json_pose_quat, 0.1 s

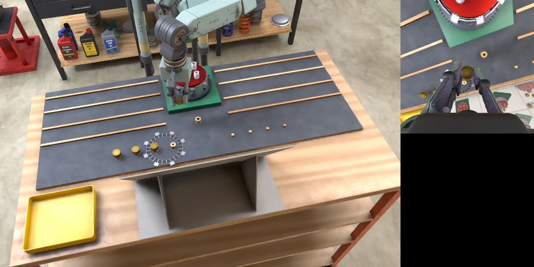R 682 -50 138, 1 0 -100, 33 94 0, 23. Base. Camera 1438 -110 926, -60 10 -79, 20 98 -3
{"arm": {"position": [0.682, -0.050, 0.138], "rotation": [0.005, 0.167, 0.986, 0.000], "gripper": 0.023}, "base": [0.000, 0.000, 0.000]}

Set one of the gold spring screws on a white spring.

{"arm": {"position": [0.644, -0.033, 0.157], "rotation": [0.001, -0.068, 0.998, 0.002], "gripper": 0.012}}
